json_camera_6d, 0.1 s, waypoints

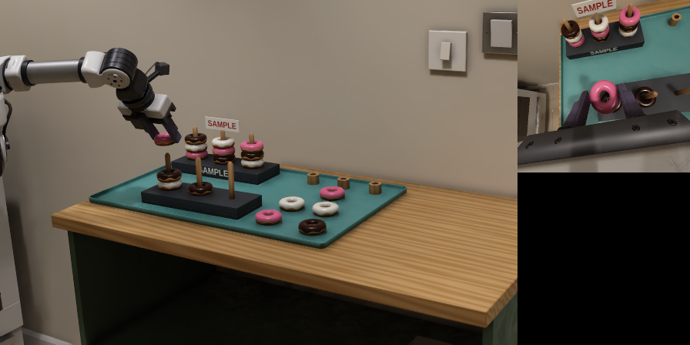R -207 -82 1912, 34 58 74, 87 11 -48, 48. Camera 624, -5 -95 -29
{"arm": {"position": [-0.207, -0.082, 1.912], "rotation": [0.362, -0.809, 0.463, 0.868, 0.113, -0.483], "gripper": 0.048}}

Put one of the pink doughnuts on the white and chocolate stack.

{"arm": {"position": [-0.204, -0.072, 1.907], "rotation": [0.409, -0.803, 0.434, 0.832, 0.132, -0.539], "gripper": 0.047}}
